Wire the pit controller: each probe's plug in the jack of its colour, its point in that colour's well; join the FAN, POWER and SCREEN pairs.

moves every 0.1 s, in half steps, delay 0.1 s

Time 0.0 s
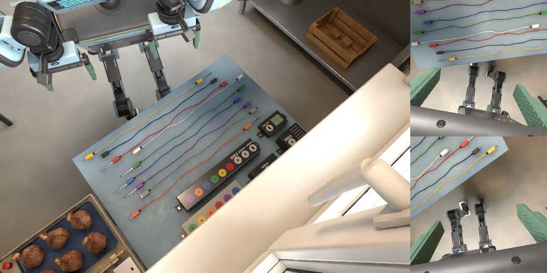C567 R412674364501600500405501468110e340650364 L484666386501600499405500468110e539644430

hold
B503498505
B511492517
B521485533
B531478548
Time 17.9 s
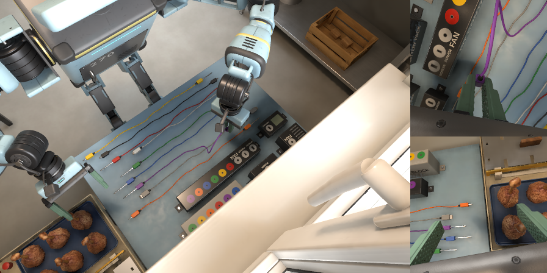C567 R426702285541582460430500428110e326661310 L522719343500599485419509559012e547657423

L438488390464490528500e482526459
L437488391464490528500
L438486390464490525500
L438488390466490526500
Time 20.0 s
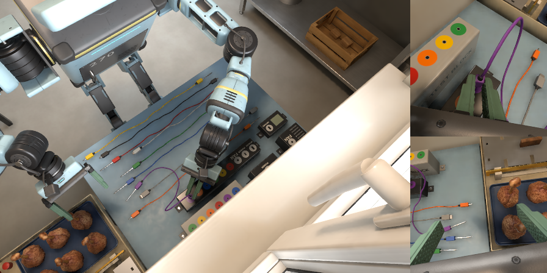C567 R426702285541582460430500428110e326661310 L494731294469571436410500544012e533681403

L501516498
L500522500
L500528503
L502532501
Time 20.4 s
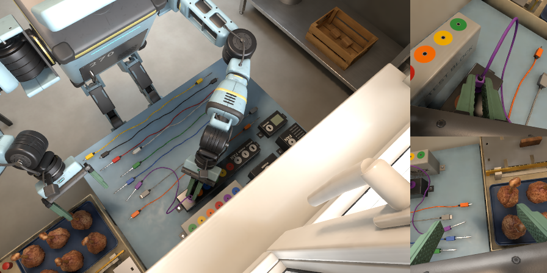C567 R425702285541582460430500428110e326661310 L494734294469570435410500544012e533683403

L502538501
L502532501
hold
L500524503
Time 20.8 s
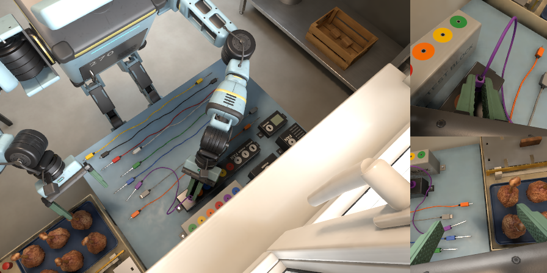C567 R425702285541582460430500428110e326661310 L494735294468569435410500544012e532685404

L500514503
L500506500
L500498500e499484494
L500496500e501486496
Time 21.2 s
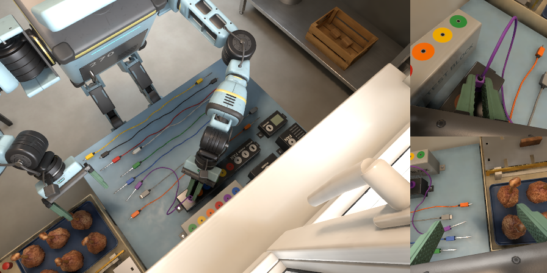C567 R425702285541582460430500428110e326662310 L494735294469570436410500544012e533684403

hold
hold
L500496503
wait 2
L500496503500500500510
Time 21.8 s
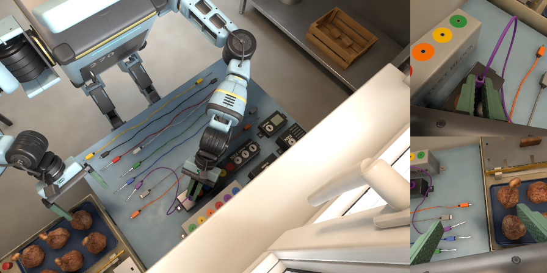C567 R426702284541582460430500428110e326662310 L494735294469571436410500544012e533683403

hold
hold
hold
hold
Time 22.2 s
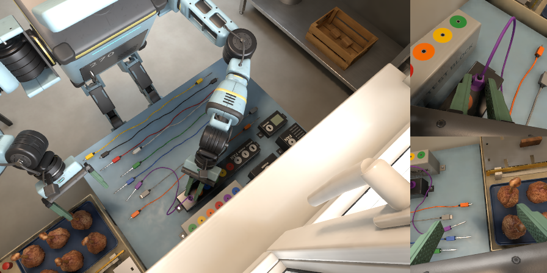C567 R426702285541582460430500428110e326662310 L494734294469570436410500544022e533683403

hold
L507484514
L511470530501500498500
L513462547507502495500
L506466562515504489500
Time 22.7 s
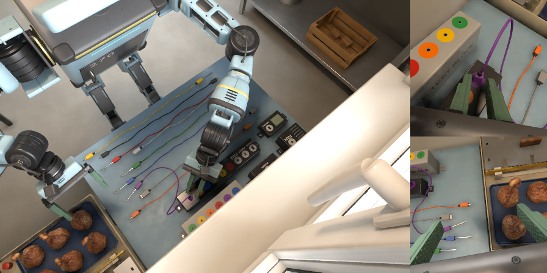C567 R426702285541582460430500428110e326662310 L496730299470571437410501544022e537679408

L497470583528508479500
L492478605541512469500e513422513
L510490620549512463500e505422507
L532500625554514459500e502432510
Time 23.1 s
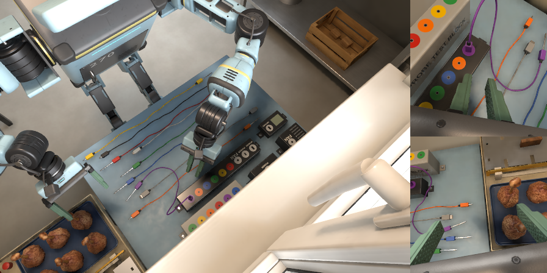C567 R425702285541582460430500428110e326662310 L497724322484591461414507551022e541664411

L551508624554514459500e499446507
L562510620553514461500e499458507
L567514617553514461500e499466504
L567512617553514461500e496468505
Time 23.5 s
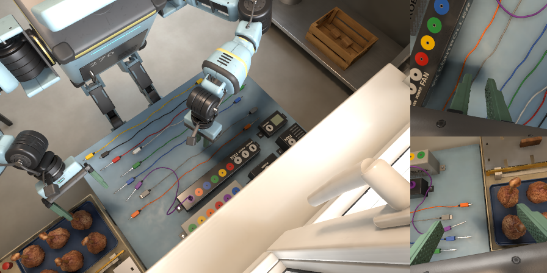C567 R426702285541582460430500428110e326662310 L507726345508600495421509561022e541654414

L567508617553514461500e496476502
L567508617553514461500e496484499
L568510613553512461500e494488495
L563512603549512463500
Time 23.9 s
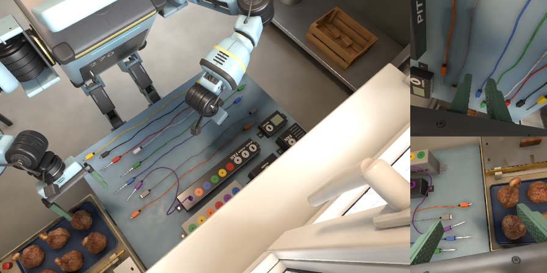C567 R426702285541582460430500428110e326661310 L522728370537588529431506572022e541650414

L549528579537510471500
L535542555524506483500
L522548533512502492500
L513542516
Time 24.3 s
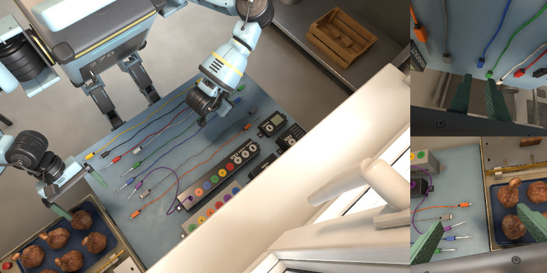C567 R426702285541582460430500428110e326661310 L532736386554571545435500576022e541654413

L505526507
hold
hold
hold
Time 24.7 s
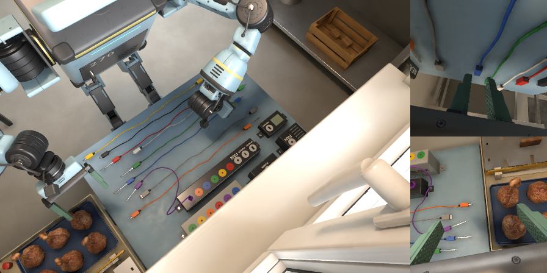C567 R425702285541582460430500428110e326661310 L533739387554571545435500576022e541657413

L509510508
L520520516500502500500
L526526522e512504517
L526526522
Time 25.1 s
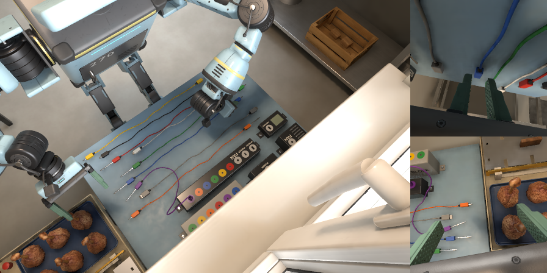C567 R426702285541582460430500428110e326661310 L536743390554571545436500577022e543658416

L520524516
L512520510
L506512505
hold
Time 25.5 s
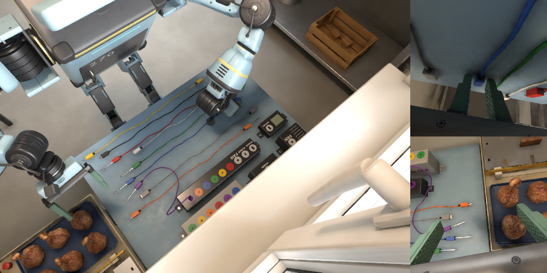C567 R425702285541582460430500428110e326661310 L539747392555571545436500577022e544660418

L502502501
hold
hold
L502502501500500500478
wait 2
L500502503502500501500
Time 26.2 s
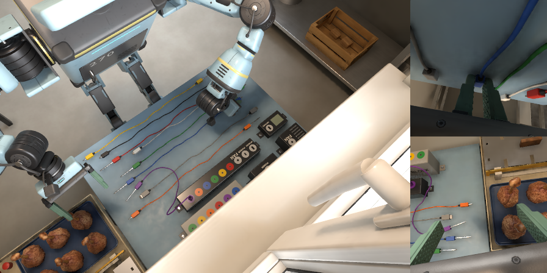C567 R425702285541582460430500428110e326661310 L540747392555571545436501577012e544660418

L499490502496500505500
L497470500490496510500
L495442493479494516500
L490416487468492526500
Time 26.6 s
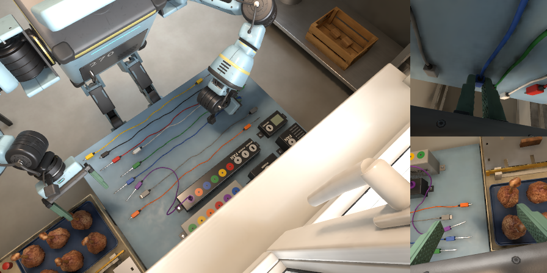C567 R426702285541582460430500428110e326661310 L539742392550576541435502576012e547655425

L481408466461490532500e520442586
L471414435455486536500
L461432406454486537500
L456454386455488536500
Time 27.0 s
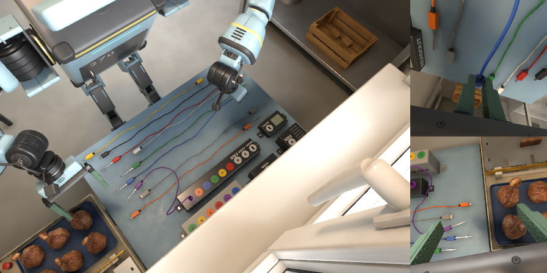C567 R425702285541582460430500428110e326661310 L534723382527595518427508568012e550646439

L452468378458488533500
L451472374458488533500e494512469
L452472375458490533500e492514465
L452472375459490531500e494522466
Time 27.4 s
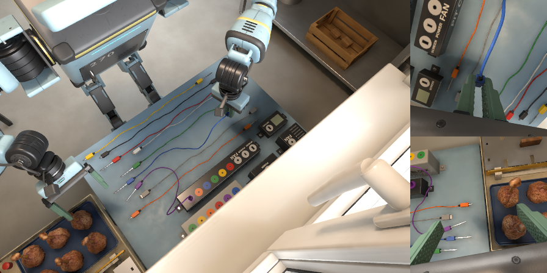C567 R426702285541582460430500428110e326661310 L524716355502599487420509559012e549649433

L453470374459488531500e492526462
L453470374458488533500e490532456
L453470374458488533500e487536456
L453472374456488534500e486544455
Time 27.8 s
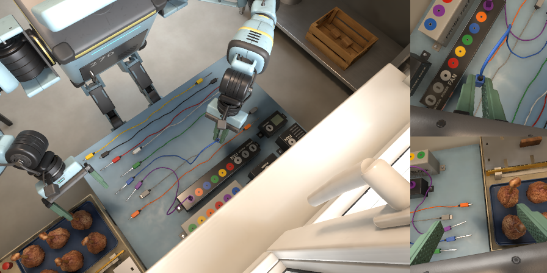C567 R426702285541582460430500428110e326662310 L514708328481588457413505550012e547655424

L462500391462490528500
L478552420475492518500
L491586451487496510500
L499592479e490554484
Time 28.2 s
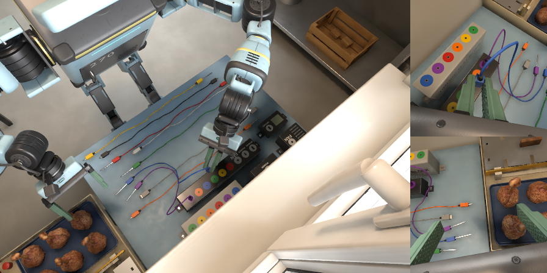C567 R425702285541582460430500428110e326662310 L508712307470572437410500543012e544668416

L501578496e494538492
L500560500e495528496
L499542502
L500518500
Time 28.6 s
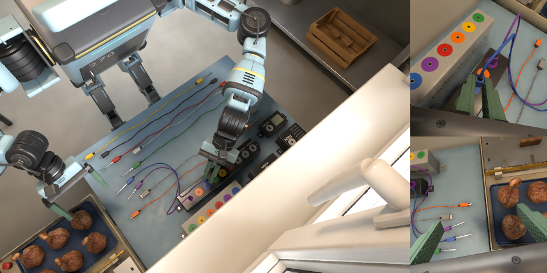C567 R426702285541582460430500428110e326662310 L508728306469571436410500543012e543675415

L500506500
hold
hold
hold
L500510497
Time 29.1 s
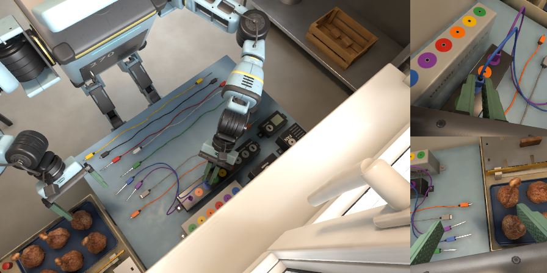C567 R426702285541582460430500428110e326662310 L508729306469571436410500543012e543675415

L500518497
L500518497
L501516498
L500522500
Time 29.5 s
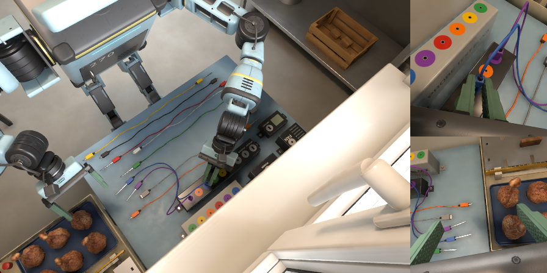C567 R426702285541582460430500428110e326662310 L508732305469571436410500543012e542677414

L500530500
L500532500
L500536500
L500532500
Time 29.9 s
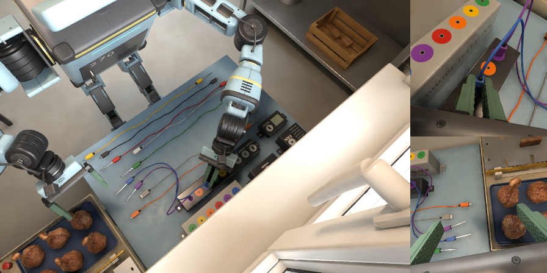C567 R425702285541582460430500428110e326661310 L508735305469570435410500543012e542680414

hold
L500524500
L500516500
L500506500
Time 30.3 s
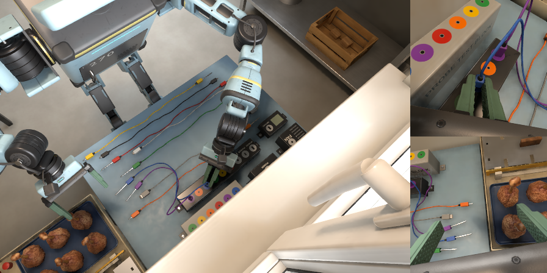C567 R425702285541582460430500428110e326662310 L508735305469570435410500543012e542680415

L500498500e500486497
hold
hold
hold
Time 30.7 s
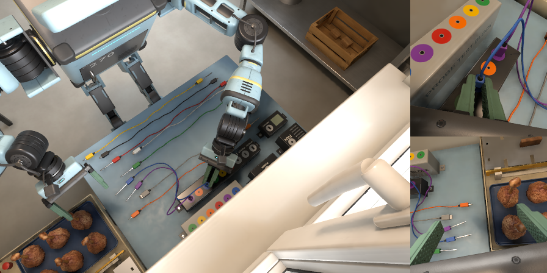C567 R426702285541582460430500428110e326662310 L508735305469571436410500543012e542678414

hold
L499498502500500500510
hold
L500498500
hold
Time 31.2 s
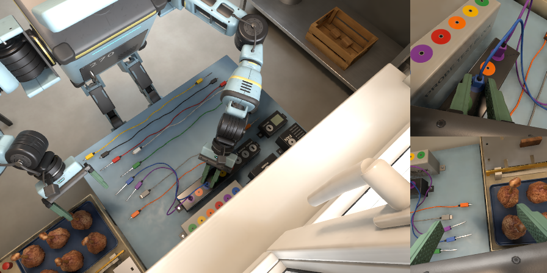C567 R426702285541582460430500428110e326662310 L508734305469571436410500543022e542678414

hold
hold
L506484515
L513470531
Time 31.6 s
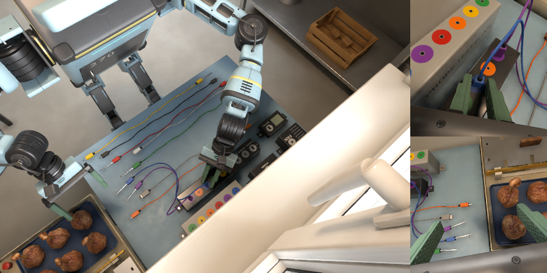C567 R425702284541582460430500428110e326662310 L509732307470571436410500543022e543677415

L513462547507502495500
L506464562515504489500
L497470583528508479500
L492478605541512469500e506418515
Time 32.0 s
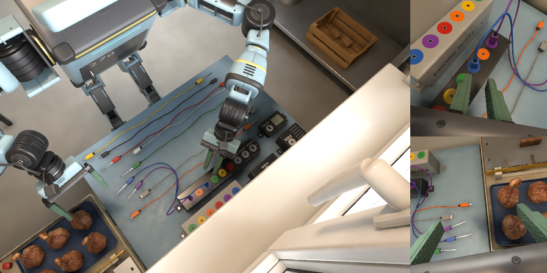C567 R426702285541582460430500428110e326662310 L510726320474580445411503546022e547668423

L503488619549512463500
L520498627553514461500
L534510629553514461500
L547512626553514461500e493456505
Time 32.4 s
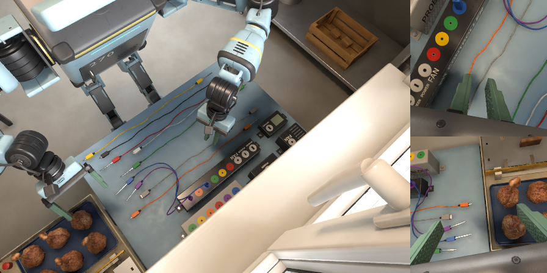C567 R426702285541582460430500428110e326661310 L514725350500599485419509558022e548653426

L551514624553514461500e490458500
L551512624553514461500e492464501
L551508624553514461500e491476495
L551506624553514461500e491480492
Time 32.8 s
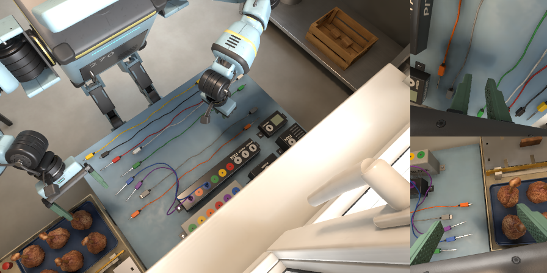C567 R425702285541582460430500428110e326662310 L524727374526595517427508568022e546646427

L550510619553512461500e490490484
L548514609549512463500e489498478
L538528586538510472500
L527542558524506483500
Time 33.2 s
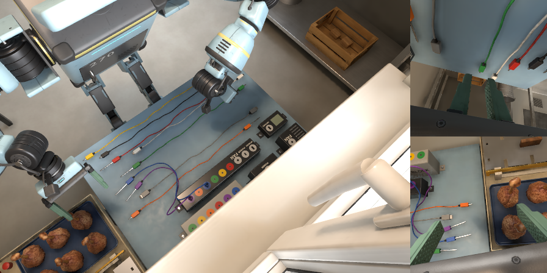C567 R425702285541582460430500428110e326661310 L534731396551575542434502576022e545645424

L519548534512502492500
L510542516
L503524505
hold
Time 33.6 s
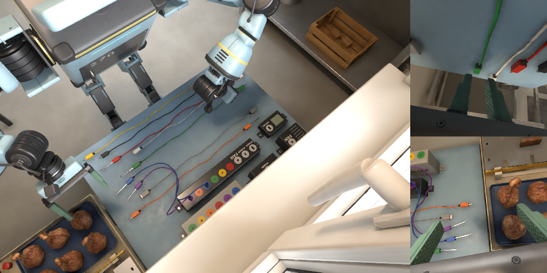C567 R426702285541582460430500428110e326661310 L537739401554571546435500576022e546651422

hold
L511512509500502500500
L523522516e515518523
L528526520500502500500e520530529
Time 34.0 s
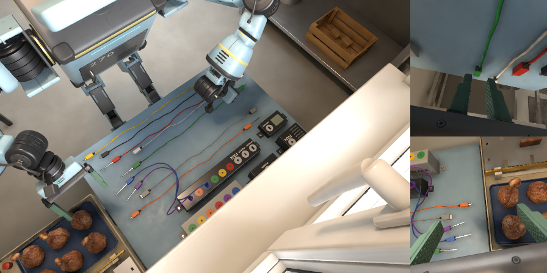C567 R425702285541582460430500428110e326662310 L539742403554571545436500577022e547653424

L526526519e517528530
L521524515500502500500e514522524
L515520510e510520519
L506512505e507522514
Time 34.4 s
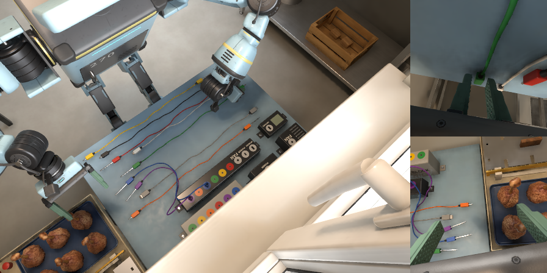C567 R425702285541582460430500428110e326662310 L544747406555571545437500577022e550659430

L502504501e505516509
L502504501
hold
hold
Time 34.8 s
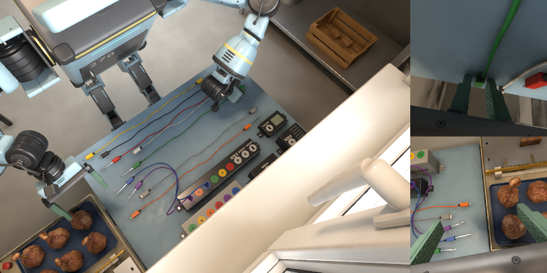C567 R425702285541582460430500428110e326662310 L544747406555571545437500577022e551661431

hold
L502504501500500500478
hold
hold
hold
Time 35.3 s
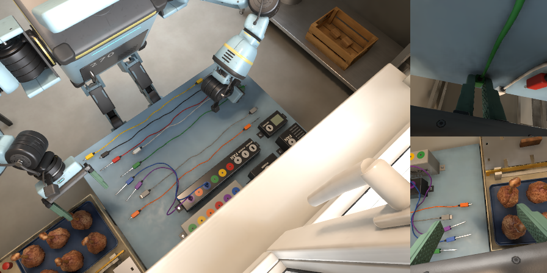C567 R425702284541582460430500428110e326662310 L544747406555570544437501578012e551661431

L499500504500500503500
L497482503494498508500
L496458499485496511500
L494432492476494519500
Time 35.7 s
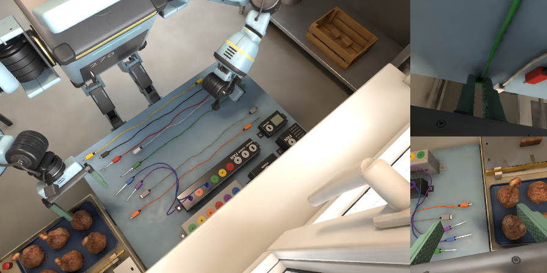C567 R426702285541582460430500428110e326662310 L544743406551575541436502577012e552657437

L490416484470490524500
L482414456462488531500
L473422426458488533500e499468551
L466442402459488534500e497480513
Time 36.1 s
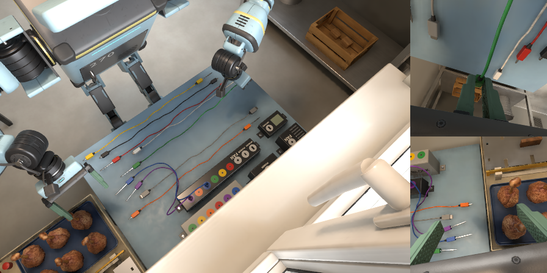C567 R426702285541582460430500428110e326662310 L540724397530593521429508570012e553649453

L462462386462490531500e498496483
L460474379463490529500e498504467
L461476377463490529500e496506461
L461476377463490529500e496510461
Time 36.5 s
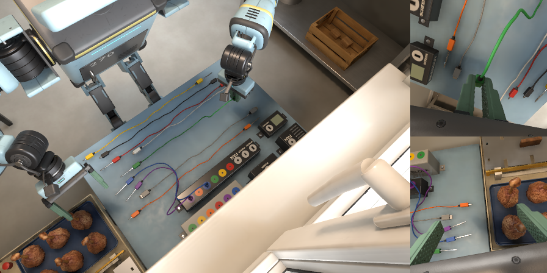C567 R426702285541582460430500428110e326661310 L531717371507600495422509562012e552648447

L461476377462488528500e496516461
L461474377462488528500e496520461
L462474379463490529500e494524457
L462472379462490531500e493526455
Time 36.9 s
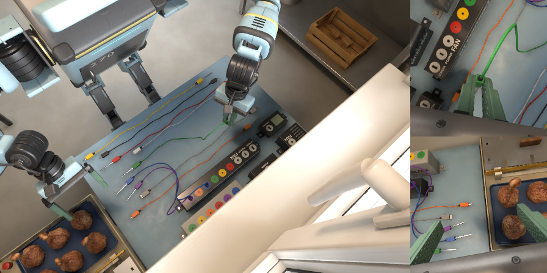C567 R426702285541582460430500428110e326662310 L523711345487594467416507553012e551652437

Re500500500 L461474377462490531500e490532453
L462476376460488529500e488536451
L467492382462488528500
L479536413474492520500
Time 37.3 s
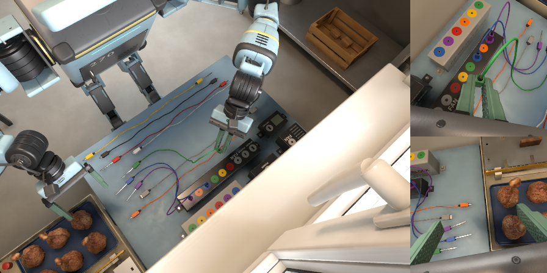C567 R425702285541582460430500428110e326661310 L515705318472576441411502545012e549660427

L492580447487496510500
L500592474e491552480
L502584491e493540489
L501564498e495532493
